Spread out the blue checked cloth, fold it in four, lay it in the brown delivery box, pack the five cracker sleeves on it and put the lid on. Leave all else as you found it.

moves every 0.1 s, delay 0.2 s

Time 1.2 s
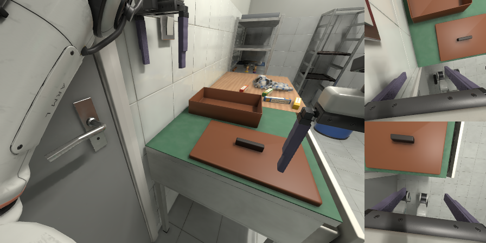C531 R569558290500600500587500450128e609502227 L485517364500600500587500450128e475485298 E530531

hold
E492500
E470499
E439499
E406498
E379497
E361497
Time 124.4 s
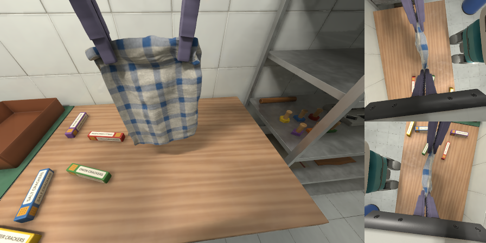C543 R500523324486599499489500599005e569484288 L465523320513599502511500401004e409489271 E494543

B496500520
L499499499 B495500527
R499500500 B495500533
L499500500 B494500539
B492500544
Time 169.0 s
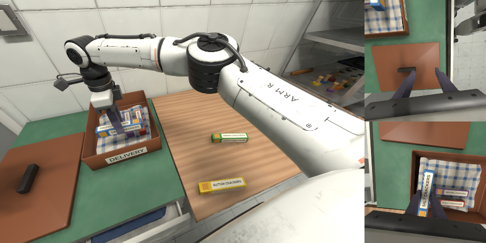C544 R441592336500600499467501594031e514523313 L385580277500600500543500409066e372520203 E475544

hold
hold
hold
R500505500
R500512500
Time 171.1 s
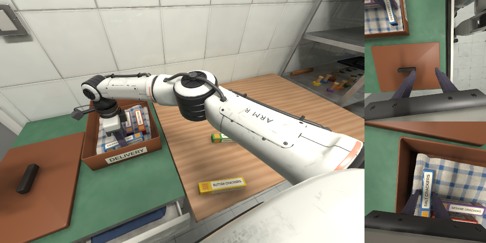C544 R439617337500600500463500593041e508538310 L385580277500600500543500409066e372520203 E475544

R502462500500500500503e506477504 Le501499501
R509461501500501501500e517476510
R519466501499502502512e530475517
R531476503499503504500
R542488504499503505509
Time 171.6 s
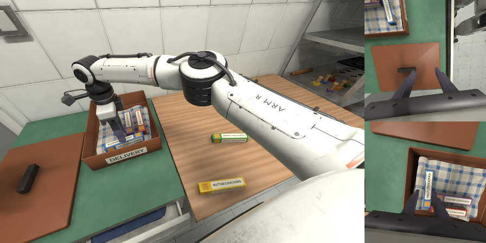C544 R441601337500600501463499593041e512528313 L385580277500600500543500409066e372520203 E475544

R549493504499504505500
R552496504499504505507
R552498504499504506500e566496510
R552499504498504506500e565498504
R552501504498504506500e563504499
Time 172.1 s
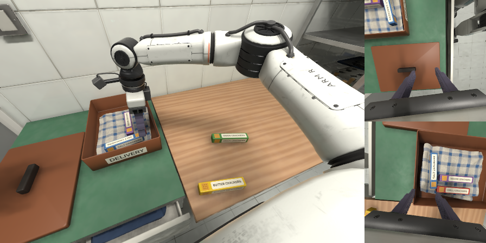C544 R464593339490600500470497595069e544520325 L385580277500600500543500409066e372520203 E475544

R552503505498504505500e563506493
R552504504498505505500
R551503504498505505500
R552504504498504505500
R552504504499504506500
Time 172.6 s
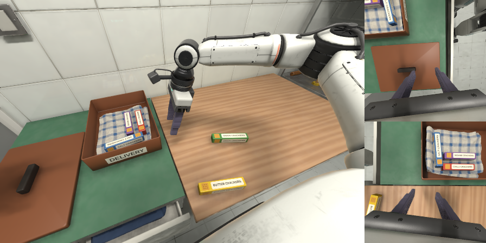C544 R492594342478598500479495598069e580522323 L385580277500600500543500409066e372520203 E475544

R552504504499504506500
R552504504498504505500
R551504505497504505500
R551504505498504505500
R552505505498504505500
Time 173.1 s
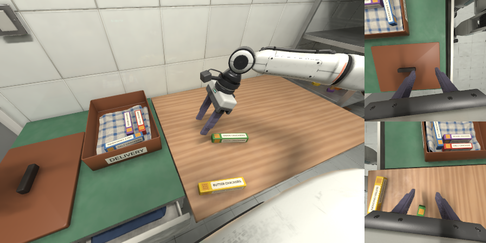C544 R521596344467594500487496599069e609530308 L385580277500600500543500409066e372520203 E475544

R551504504498504506500
R548504504498504505500
R542504503498503504500
R530503503498502503500
R519502502499502502500
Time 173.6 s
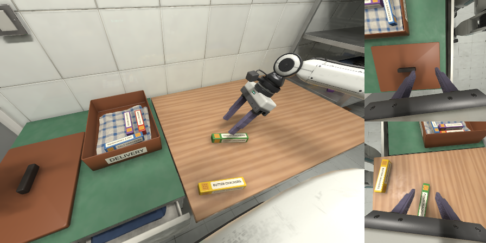C544 R550598347456590499495498600069e625535288 L385580277500600500543500409066e372520203 E475544

R509501501
hold
R500500500
hold
R500501500
R498504500
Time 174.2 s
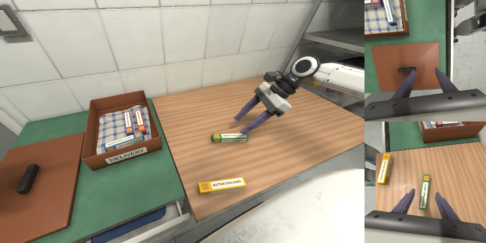C544 R559599348453588499498500600069e628536283 L385580277500600500543500409066e372520203 E475544

R495509501500500500495
R491516501
R489522501500500500491
R490526501
R492528500
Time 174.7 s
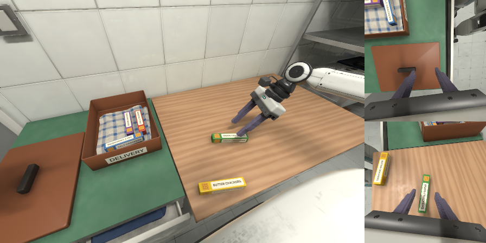C544 R556604348453588499498500600060e627536284 L385580277500600500543500409066e372520203 E475544

R496525500
R499520500
R499514500
R500508500
R500504500
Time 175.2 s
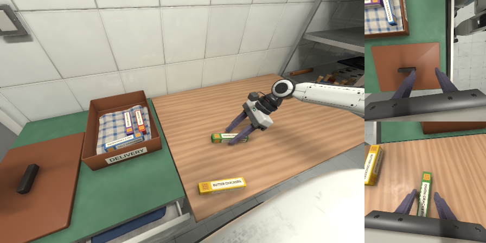C544 R553617348453588499498500600060e625537288 L385580277500600500542500409066e372520203 E475544

R500501500
hold
R500500500500500500469
hold
hold
hold
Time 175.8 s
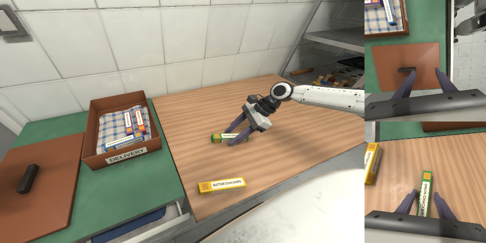C544 R553619348453588499498500600060e625537289 L385580277500600500543500409066e372520203 E475544

hold
hold
R500499500500500500497
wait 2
R500500500
hold
R500499500
R500494500
R500488500
R499478500
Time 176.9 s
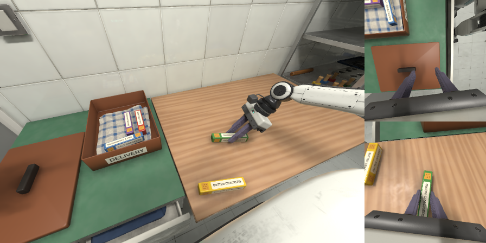C544 R553619348453588499498500600031e625537289 L385580277500600500543500409066e372520203 E475544

R497469501
R489467502499503499500
R478470502499506499500
R466476503499508499500
R457482505499511498500
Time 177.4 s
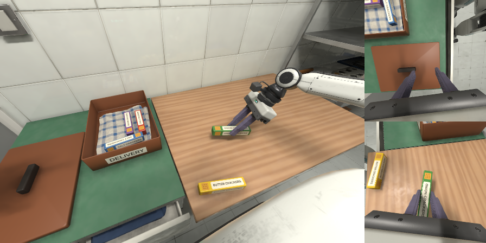C544 R552608348453588499499500600031e625536288 L385580277500600500543500409066e372520203 E475544

R452485506498512498500
R450486506498513499500
R449486506499513500500e473491530
R450488506499513500500e470490530
R450491506499514499500e466490530
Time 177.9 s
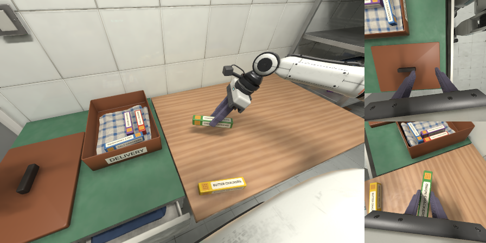C544 R528595351457590506520503598031e616534301 L385580277500600500543500409066e372520203 E475544

R449494506499514499500e462490529
R448495506500514500500
R449497505500514501500
R449497506500514501500
R448497506499514501500
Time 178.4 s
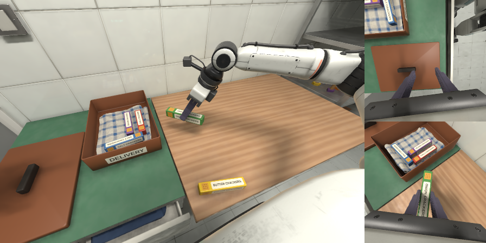C544 R499591354462591516544503590031e596528317 L385580277500600500543500409066e372520203 E475544

R448498506500513501500e449492514
R449498506500513502500e447492510
R449497506500514502500
R448498506501514502500
R448499506501514502500
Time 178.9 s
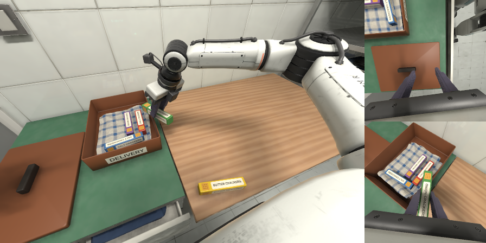C544 R470590357466591524566505575031e567525326 L385580277500600500543500409066e372520203 E475544

R449500507501513502500
R449502507501513503500
R449503507501513503500e442505483
R453503506502512503500e445505479
R459503505502511503500e451507476
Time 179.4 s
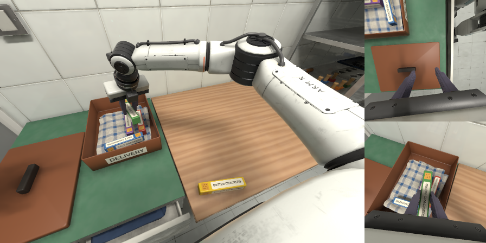C544 R441590361470590533583507555031e535526324 L385580277500600500543500409066e372520203 E475544

R470502505501508503500
R481501504501505502500
R492500503
hold
hold
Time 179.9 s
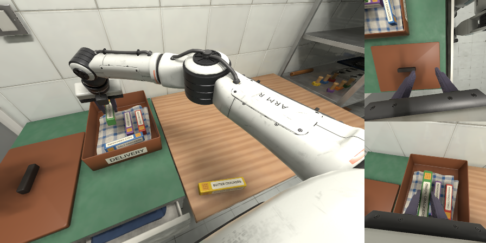C544 R422592362474588539591510540031e511530312 L385580277500600500543500409066e372520203 E475544

hold
R500505501
R500512500
R500522500
R500530500
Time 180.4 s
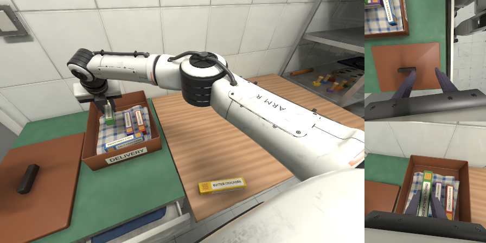C544 R421592363473588540591510540031e510530312 L385580277500600500543500409066e372520203 E475544

R500534500
R500534500
R500529500
R500521499
R500513500
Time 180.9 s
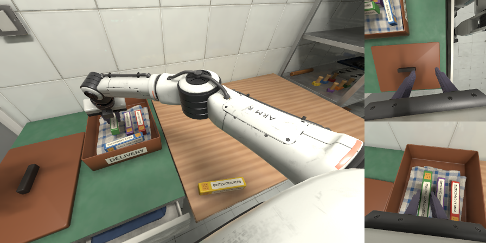C544 R421608363473588540591510540031e509539311 L385580277500600500543500409066e372520203 E475544

R500507501500501500510
R500503500
R500501499500500500500
hold
hold
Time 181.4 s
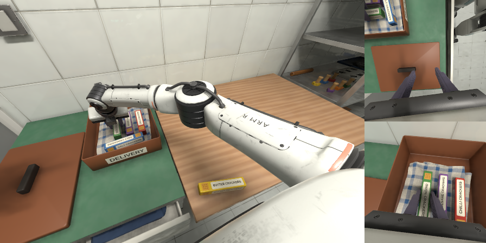C544 R421615363474588540592510539033e508543310 L385580277500600500543500409066e372520203 E475544

hold
R500493500e501491501
R500485500e501488502
R501474500e505486505
R503466500e507481507 L501501500e500502500
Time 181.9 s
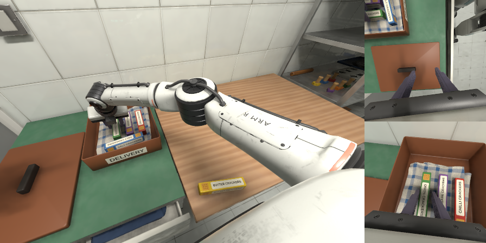C544 R421613363473588540591510539041e509542310 L385580277500600500543500409066e372520203 E475544

R510463500499500499500e514476509 L504500500
R519466498498500499500 L508500501
R532478497496500498500 L513502501500501499500
R542485497496500497500 L516502503500501498503
R549491496495500497500 L518503502500501498500
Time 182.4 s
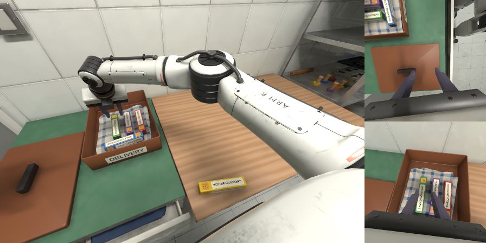C544 R427595362474589538592510539041e515530315 L387580277500600500542500409066e372520204 E475544

R551492495494500496500 L520503502500501498504
R550494495494500496500 L525503503501501497500e501496506
R548495496495500496500 L529503504501502497500
R545496496495500497500 L536504504501502497500
R541497496495500497500e534494503 L543505505501502496500
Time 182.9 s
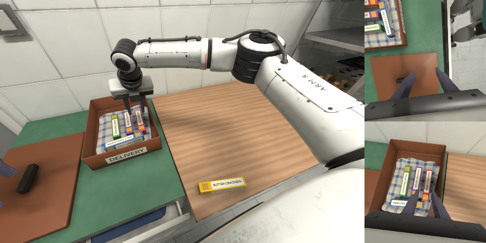C544 R454590360480593530592508539041e539524325 L399582279505600501540499408070e373520206 E475544

R539496496495500497500 L549505506501503495500
R538496496496500497500 L551505506501503494500
R537497497496500497500 L552505506501503494500e507495524
R536496497496500497500 L552505506501503494500e509494526
R536496497496500497500 L552505506501503495500e509497527
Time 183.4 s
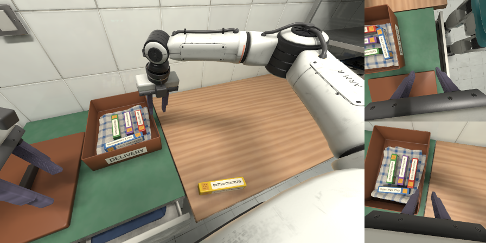C544 R476588358484596523592506538041e559522327 L425585282513599502535498407070e374519216 E475544

R537496497496500497500 L552505506502503494500e511499528
R537497496496500497500 L552506506502503494500e513499529
R537496496496500497500 L552505506502502494500e517498531
R537496497496501497500 L552505506502502495500
R536496497496500497500 L552505506502503495500
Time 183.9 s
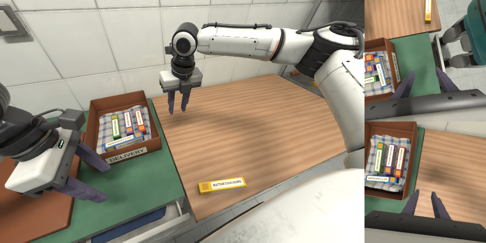C544 R495586356488598517592505538041e575521324 L451587285521598503530497405070e381516232 E475544

R536497497496500497500 L552506507502503494500
R535496497497500497500 L552506507502503494500e524503530
R533496497497500498500 L551507506502503494500e527503529
R533496497496500498500 L551508506502502495500e528505528
R532496497496500497500 L551509506502502495500e530506527
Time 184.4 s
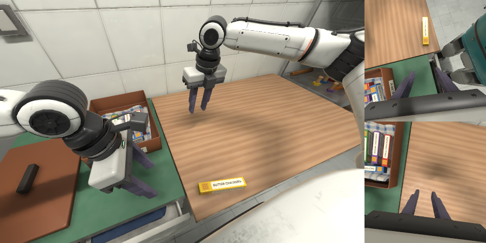C544 R517583355493599510593502538041e589522320 L483591288532595505524497403070e393517250 E475544

R531496497497500497500 L551508506502503494500
R532496497497500497500 L551508506503503494500
R531496497497500498500 L551509506503502495500
R528496498497500498500 L547508506502502495500e534509518
R525497498497500498500 L540507505502502496500e528506513
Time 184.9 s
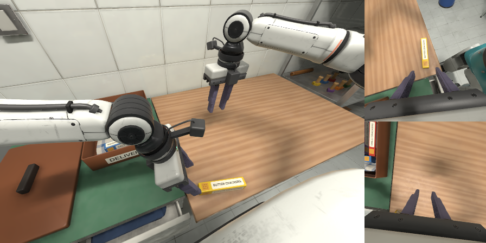C544 R535581353498600504593501538041e600524314 L511596291541591507519498402070e411521265 E475544

R518498498 L528505504502501497500
R511499499499500499500 L518503503
R505499499 L508501502501500499500
hold
R500500500 L499500500500500499500
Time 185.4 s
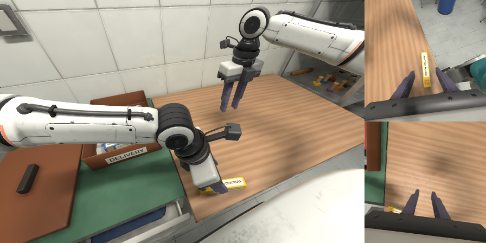C544 R545580352500600500593500538041e606525310 L528599294545589508517500401070e425524272 E475544

hold
L500501500
L502504500
L505509500500501500494
L509516502500502500500
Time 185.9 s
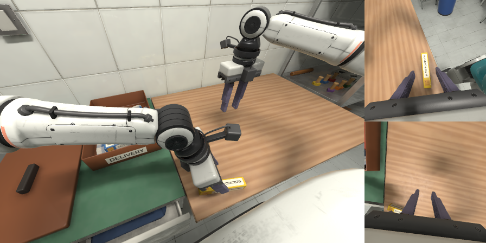C544 R545580352500600500593500538041e606525310 L529599294546588508517500401070e425525272 E475544

L511522502500502500490
L511526502500502500500
L509528501e513514504
L505525501
L501520500
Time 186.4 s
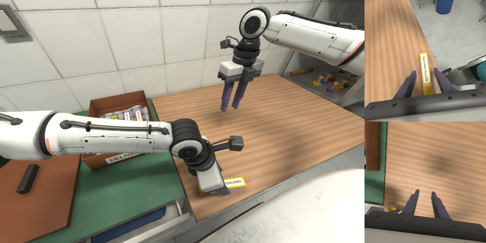C544 R545580352500600500593500538041e606525310 L534610294547588506514499401060e430532274 E475544

L500514500
L500508500
L500504500
hold
hold
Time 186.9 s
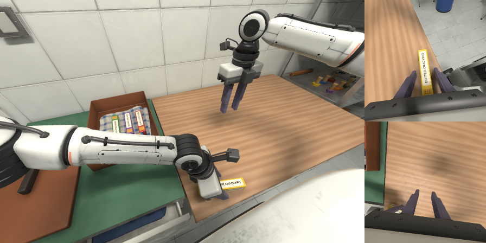C544 R545581352500600500593500538041e606525310 L535620295547588506514500401060e433538275 E475544

L500499500500500500469
hold
hold
hold
hold
hold
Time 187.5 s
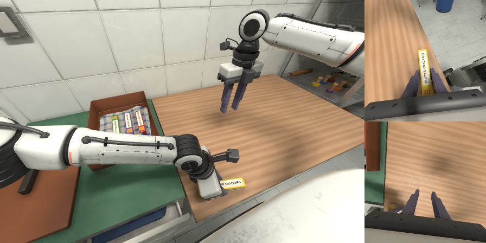C544 R545581352500600500593500538041e606525310 L534620294547588506514500401032e433538275 E475544

L500500500500500500497
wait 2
L500494500
L500487500
L500476500
L499467500
L498461502
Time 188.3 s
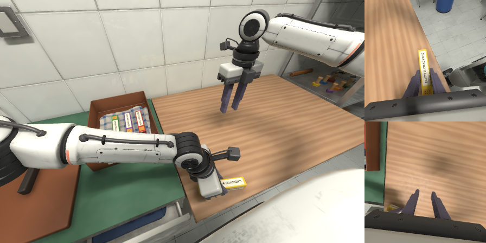C544 R545581352500600500593500538041e606525310 L535617294547588506514500401031e432537275 E475544

L494461503499498501500e494476497
L485468508498494502500
L475477513498490503500
L466485517497486504500
L460490520496484505500
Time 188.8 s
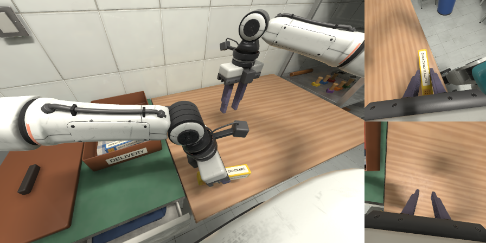C544 R545581352500600500593500538041e606525310 L531598296545589507518499402031e428526273 E475544

L457493522496483504500
L456493523497482504500e480487489
L456494522498482505500e483486489
L456494522498482504500e484488489
L456495522498482504500
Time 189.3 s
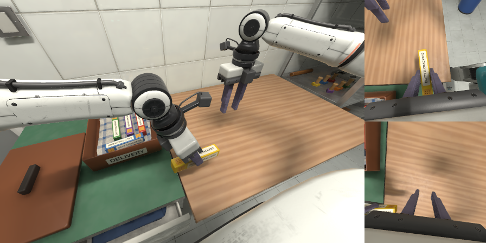C544 R545581352500600500593500538041e606525310 L509592307535593514547495412031e418519268 E475544

L456497523499481504500
L456499522500481503500
L456499522500482503500
L456499522500482503500
L457499522501482502500e491494492
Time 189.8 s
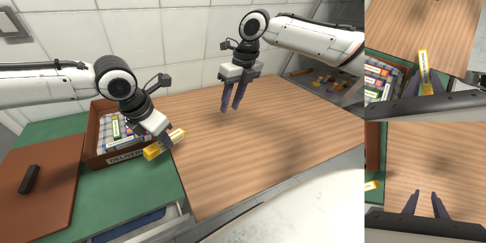C544 R545581352500600500593500538041e606525310 L485590320522595521575497434031e409514262 E475544

L457499523502481502500
L456498522502481502500
L456499522502482502500
L456499522503482501500
L456500522504482501500e494499495
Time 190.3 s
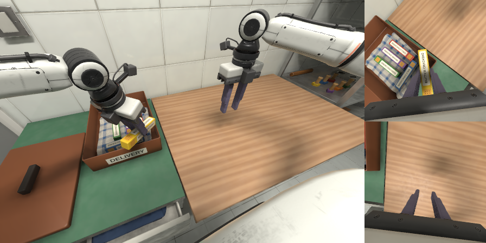C544 R545581352500600500593500538041e606525310 L460589332509595529594501465031e403513258 E475544

L456500522504482501500e496498496
L457501522504481501500
L457503522505481500500
L456505522506482500500
L456505522506483500500
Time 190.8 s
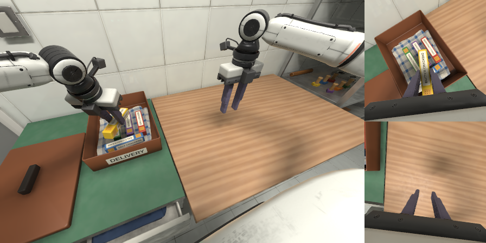C544 R545581352500600500593500538041e606525310 L436589344496593536600504500031e401514256 E475544

L460505520506484500500e500506502
L465503518506486499500e501503502
L475502513504490499500e501504502
L484502508503494500500
L493501504
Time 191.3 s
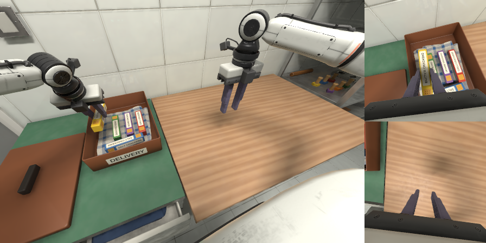C544 R545581352500600500593500538041e606525310 L413592356485589542595501531031e400518257 E475544

L497499501500499501500
L500499500500499500500
hold
hold
L500505500
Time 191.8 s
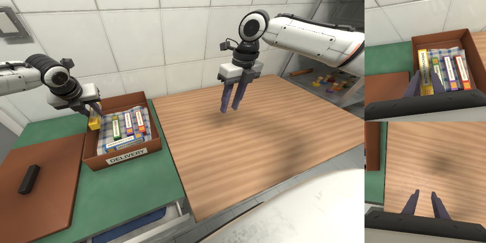C544 R545581352500600500593500538041e606525310 L409593358483588543593500537031e400519258 E475544

L500512500
L500522500
L500531500
L500535500
L501535500e503516505
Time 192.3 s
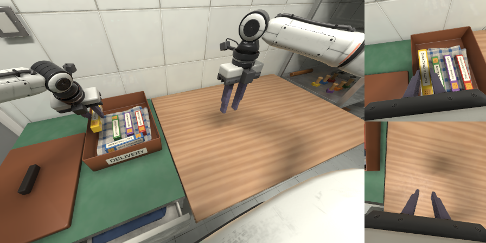C544 R545581352500600500593500538041e606525310 L408598358483588543593500538031e400522258 E475544

L501529499e503512504
L500521499
L499513500
L500507500500500500510
L500503500
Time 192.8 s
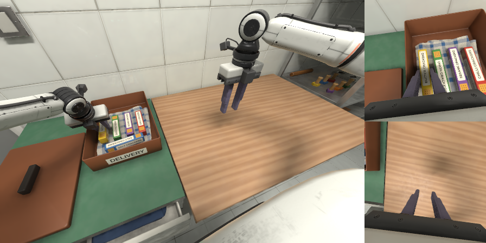C544 R545581352500600500593500538041e606525310 L409614358483588543593500537031e401530260 E475544

hold
hold
hold
hold
L500493500
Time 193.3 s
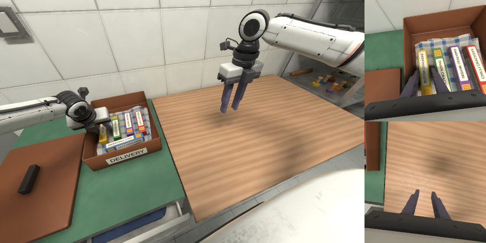C544 R545581352500600500593500538041e606525310 L409617358483588543593500537041e401531261 E475544

L500484500
L500472499
L499463497500500500506e495479493
L495461491e491475488
L490468481499500500517
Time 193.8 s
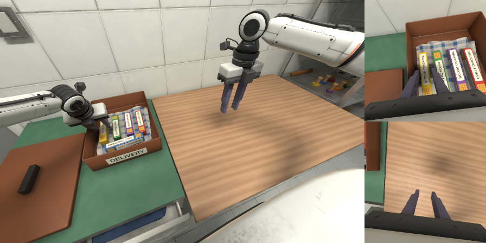C544 R545581352500600500593500538041e606525310 L408610358483588543593500537041e400528259 E475544

L484478469
L479487460499501499522
L476494455498501499500
L475498453e473494458
L475500452498500499500e476494456
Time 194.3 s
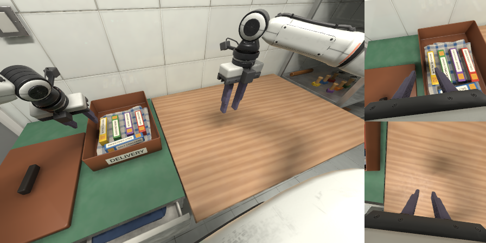C544 R545581352500600500593500538041e606525310 L402594345483589543593500537064e389517246 E475544

L474501452498500499500
L474502452498500500500
L474502452497501500500
L475500452
L475501452498500499500
